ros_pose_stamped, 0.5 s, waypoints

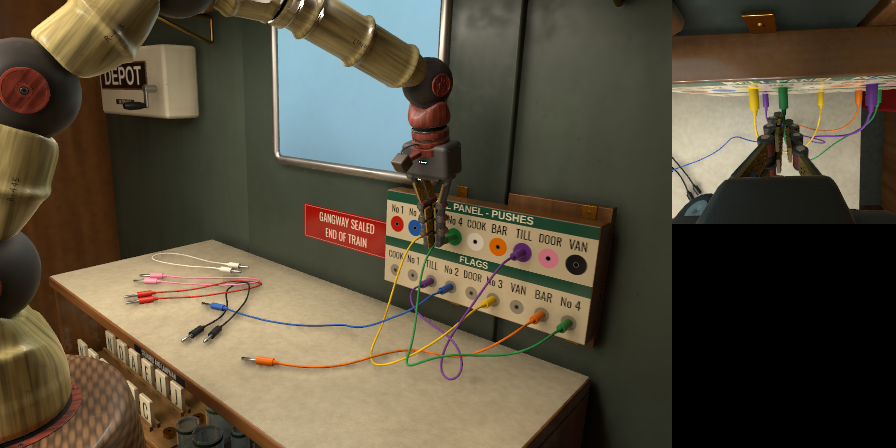R 730 37 224, 19 7 -98, 34 -94 -1, 3. Base. Camera 156 -710 486, 43 87 -25, 90 -44 1
pose: {position: {x: 0.7297, y: 0.0373, z: 0.2239}, orientation: {x: -0.980, y: -0.171, z: -0.100, w: 0.021}}
gripper: {position: 0.0032}
base: {forward: 0.0000, left: 0.0000, turn_left: 0.000}

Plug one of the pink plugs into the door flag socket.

pose: {position: {x: 0.7316, y: 0.0373, z: 0.2254}, orientation: {x: -0.979, y: -0.170, z: -0.107, w: 0.017}}
gripper: {position: 0.0279}
